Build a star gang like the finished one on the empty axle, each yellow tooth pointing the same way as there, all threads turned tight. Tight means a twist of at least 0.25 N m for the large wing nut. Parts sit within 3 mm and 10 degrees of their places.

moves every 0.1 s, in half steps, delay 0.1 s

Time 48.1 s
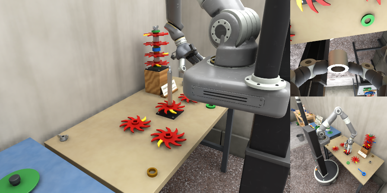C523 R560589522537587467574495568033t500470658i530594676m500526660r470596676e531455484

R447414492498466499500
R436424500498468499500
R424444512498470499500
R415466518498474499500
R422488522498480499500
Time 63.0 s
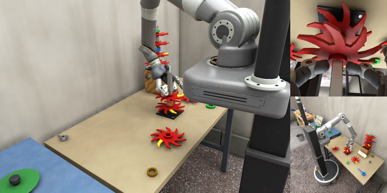C523 R528620527541586471556501583031t500470659i530599675m500524661r470594676e512480491

R503504499
R502500501
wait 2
R503500499t500511494m500484492
R503498499t500501500m500499500
R503494499t500498500m500501500
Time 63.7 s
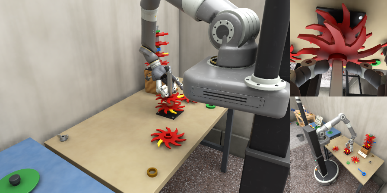C523 R528621528541587471556501583031t500470659i530599675m500524661r470594676e512480491

R501490498t500497500m500503500
R495484502t500496500m500505500
R486478506t500492500i500508495m500510500r500510495
R466470509t500495499i500514491m500508499r500516491
R446462508i500519487r500522488
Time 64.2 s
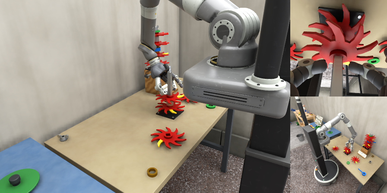C523 R525615529541587471556501583046t500463659i530606671m500532661r470602672e512478490

R428454498t500500499i500515489r500516490
R419452486i500511491r500512491
R415452473500498500500i500507494r500506495
R417454460500496500500r500504497
R420456451500494500500r500505496e482476461
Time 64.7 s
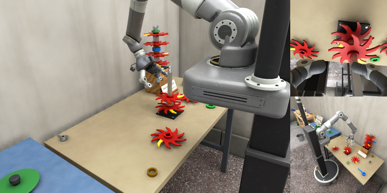C523 R503602523541587472555501583048t500463658i530623658m500534660r470620661e506473480

R424458444501494498500i500501499r500505496
R429462437501494498500
R431468429498492499500
R438474421500492500500
R448480415501492498500
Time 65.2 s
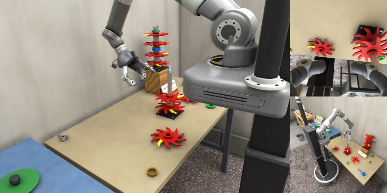C523 R483593505543587476549499587048t500463658i530624657m500534660r470624657e501466466

R458490409501492498500
R468504403501492498500
R480514401500492500500
R494524401500490500500
R506532404501490498500
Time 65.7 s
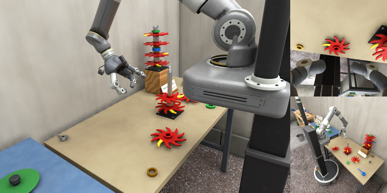C523 R476593481546587480542498591048t500463658i530624657m500534660r470625657e498462455

R512538405501492498500
R518542407502492501500
R521544409502492501500e490502468
R525546411502490501500
R525548414500492500500
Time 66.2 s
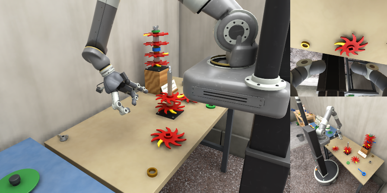C523 R481606452548587487533496594048t500463658i530624657m500534660r470625657e494462441

R525550414500492500500
R525550414502492501500
R525550411502494501500
R524548413500494500500
R518546415500494500500
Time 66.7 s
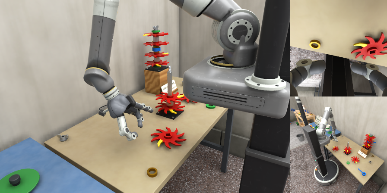C523 R488621428550586491526494596048t500463658i530624657m500534660r470625657e488468428

R514544419502496501500
R513538430
R509532444500498500500
R506526467
R507518483
